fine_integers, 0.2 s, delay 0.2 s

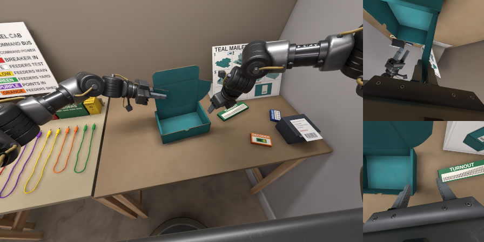R 587 -220 125, 34 13 -93, 42 -91 3, 65. L 648 18 166, 15 -90 -42, 99 17 0, 9. Base. Camera 126 -9 610, 63 -7 -77, -11 -99 0
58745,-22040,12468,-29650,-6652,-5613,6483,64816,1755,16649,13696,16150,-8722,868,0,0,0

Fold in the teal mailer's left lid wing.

59622,-27758,11856,-28487,-11077,-3740,7893,64839,1743,16534,13722,16196,-8697,421,1,0,4
